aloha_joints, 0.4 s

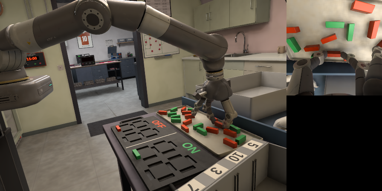R joints 28 73 33 52 -50 66 -119, 803 -165 32, 11 5 -99, -16 99 3, 40, tips 0 -33 176, 30 117 164, 0 30 178, -30 117 164. Torso joints 841. Camera 398 -765 337, 19 95 -24, 97 -22 -11
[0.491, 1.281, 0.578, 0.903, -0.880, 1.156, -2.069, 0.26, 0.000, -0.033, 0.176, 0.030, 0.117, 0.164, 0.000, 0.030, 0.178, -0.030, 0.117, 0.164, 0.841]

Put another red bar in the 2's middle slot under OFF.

[0.548, 1.155, 0.618, 1.090, -0.896, 1.123, -1.992, 0.16, 0.000, -0.029, 0.175, 0.030, 0.112, 0.167, 0.000, 0.024, 0.177, -0.030, 0.109, 0.168, 0.841]
